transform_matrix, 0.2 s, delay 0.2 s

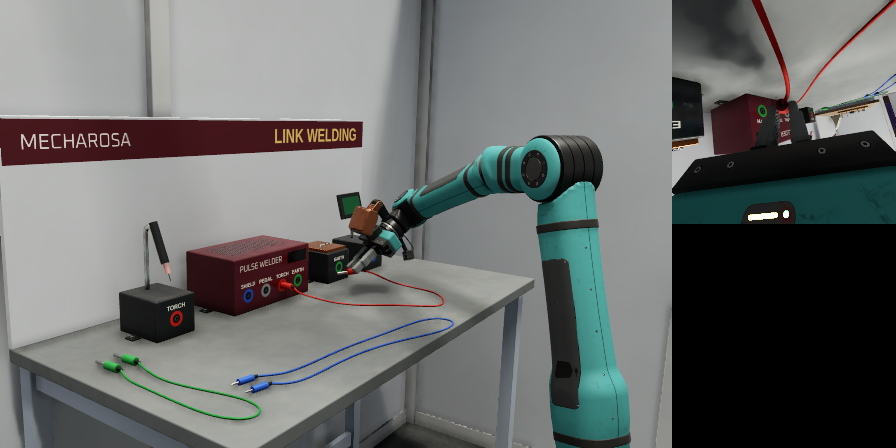R 733 -83 75, 19 75 -63, -97 24 0, 15. Base. Camera -324 1033 452, 70 -69 -17, -70 -71 2
matrix: -0.151 -0.970 0.189 0.733 -0.609 0.242 0.755 -0.083 -0.778 -0.001 -0.628 0.075; gripper: 0.015
base: 0.000 0.000 0.000

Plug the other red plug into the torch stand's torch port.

matrix: -0.303 -0.877 0.372 0.712 -0.551 0.480 0.682 0.031 -0.777 0.001 -0.629 0.074; gripper: 0.000
